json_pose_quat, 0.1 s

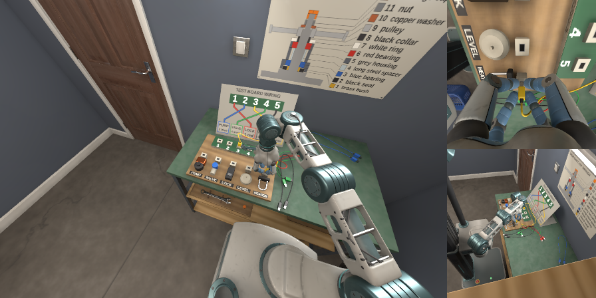R 424 122 84, 0 -18 -98, 72 -69 13, 22, tips 0 -20 157, 20 0 157, 0 21 158, -21 0 158. Base. Head 20 52. Camera 11 188 706, 58 21 -79, 33 -94 0
{"arm": {"position": [0.424, 0.122, 0.084], "rotation": [0.082, 0.918, 0.387, -0.032], "gripper": 0.022, "thumb": [0.000, -0.020, 0.157], "index": [0.020, 0.000, 0.157], "middle": [0.000, 0.021, 0.158], "ring": [-0.021, 0.000, 0.158]}, "base": [0.000, 0.000, 0.000], "head": [0.341, 0.909]}

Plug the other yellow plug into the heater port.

{"arm": {"position": [0.424, 0.114, 0.095], "rotation": [0.017, 0.921, 0.389, -0.004], "gripper": 0.003, "thumb": [0.000, -0.016, 0.156], "index": [0.015, 0.000, 0.155], "middle": [0.000, 0.015, 0.155], "ring": [-0.015, 0.000, 0.156]}, "base": [0.000, 0.000, 0.001]}
